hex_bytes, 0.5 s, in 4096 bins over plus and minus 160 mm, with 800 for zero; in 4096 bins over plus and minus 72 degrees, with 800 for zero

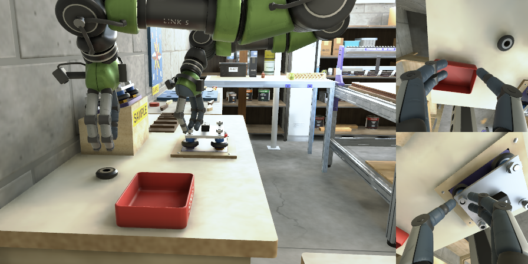R -24 215 940, 1 100 1, 55 -1 83, 22, tips 0 -20 145, 12 19 147, -12 18 146. L -167 159 610, 0 100 0, 0 0 100, 54, tips 0 36 145, 12 -35 146, -12 -35 146. Base. Camera 291, 0 24 97, 100 0 0

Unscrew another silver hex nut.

8167FA7F9800807B9FD3E800800800800800800800800800800800800800800800927800800800800800800800800800800800800
